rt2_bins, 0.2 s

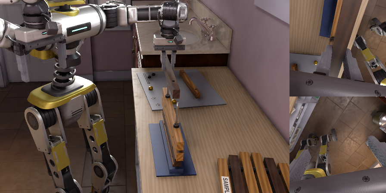R 336 -322 437, 0 0 -100, 0 -100 0, 110. L 408 164 313, -1 0 -100, -74 -68 1, 22. Base. Camera 1054 -799 778, -55 70 -46, 78 62 1

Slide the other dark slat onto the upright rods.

0 128 128 128 128 128 128 0 147 113 125 128 128 128 218 128 128 128
